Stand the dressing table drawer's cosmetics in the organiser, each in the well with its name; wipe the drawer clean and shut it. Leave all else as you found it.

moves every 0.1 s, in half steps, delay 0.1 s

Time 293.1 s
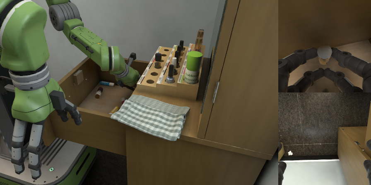C534 R455586333500600500530500595126t519426646i518574647m482574646r482426647e399543382 L497627450534577554585500447018t519516647i518482646m482493647r482506647e426562472

Lt500481491i500527487m500528484r500472483
Lm500527484
hold
Li500525488
hold
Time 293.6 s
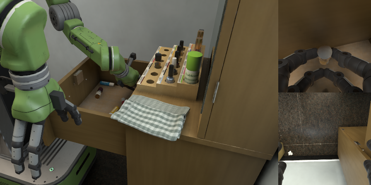C534 R455586333500600500530500595126t519426646i518574647m482574646r482426647e399543382 L497627450534577554585500447015t519515646i518484646m482495646r482504646e426562472

hold
L497480497
L494460489502502499500
L490436474504502499500
L486422462506504500500
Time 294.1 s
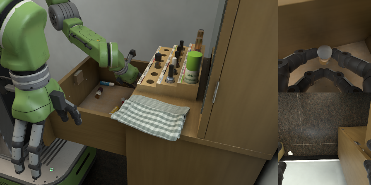C534 R455586333500600500530500595126t519426646i518574647m482574646r482426647e399543382 L497622448535576554584500446015t519515646i518484646m482495646r482504646e426561472

L487410454510506499500
L491410451513508500500
L495410449515508500500
L499410450515510502500
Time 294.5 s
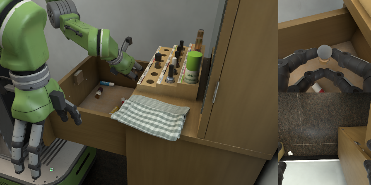C534 R455586333500600500530500595126t519426646i518574647m482574646r482426647e399543382 L495604438538573558581504442015t519515646i518484646m482495646r482504646e427557467

L504408453511510503500
L508410451507510502500
L513414450503510501500
L520418443499510503500
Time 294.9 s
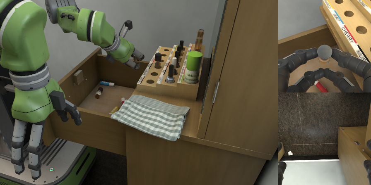C534 R455586333500600500530500595126t519426646i518574647m482574646r482426647e399543382 L496585428542569559577509436015t519515646i518484646m482495646r482504646e430550458

L528430437490512503500
L535446432484514501500
L542472434481512500500
L544492440483510499500
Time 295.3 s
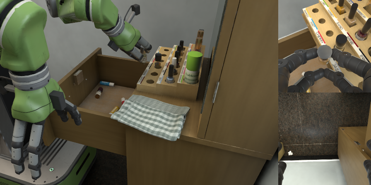C534 R455586332500600500530500595126t519426646i518574647m482574646r482426647e398543382 L502573414545573551571505429015t519515646i518484646m482495646r482504646e435542448

L537506459489506499500
L526508475494504500500
L512506490496502499500
hold
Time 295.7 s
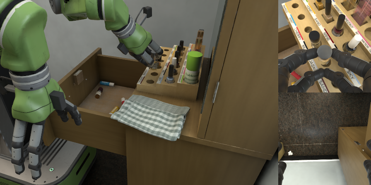C534 R455586332500600500530500595126t519426646i518574647m482574646r482426647e398543382 L510574405546577545568501427015t519515646i518484646m482495646r482504646e440537442

L499500503
hold
L499500503
L499504503
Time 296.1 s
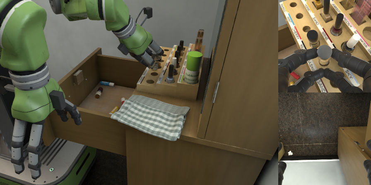C534 R455586333500600500530500595126t519426646i518574647m482574646r482426647e398543382 L510574405547577544568500427015t519515646i518484646m482495646r482504646e440537442

L501508502
L500510500
L498510501
L499510503
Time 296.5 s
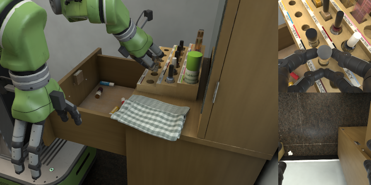C534 R455586333500600500530500595126t519426646i518574647m482574646r482426647e398543382 L510576405547577544568500427015t519515646i518484646m482495646r482504646e440537442

L499510503
L499510503
L499510503
L499512504
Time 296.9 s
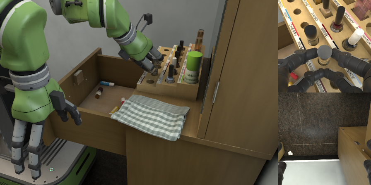C534 R455586333500600500530500595126t519426646i518574647m482574646r482426647e398543382 L510578405547577544568500427015t519515646i518484646m482495646r482504646e440538443

L499510503
L499510503
L499506503
L499502503
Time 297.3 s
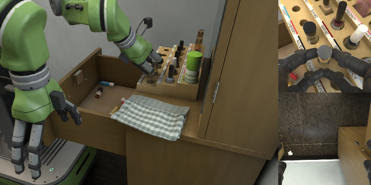C534 R455586333500600500530500595126t519426646i518574647m482574646r482426647e398543382 L510581405547577544568500427015t519515646i518484646m482495646r482504646e440539443

hold
hold
Lt500484493i500523490m500524486r500476486
Lt500493497i500511497m500511495r500488495
Lt500501500i500500501m500500501r500500501
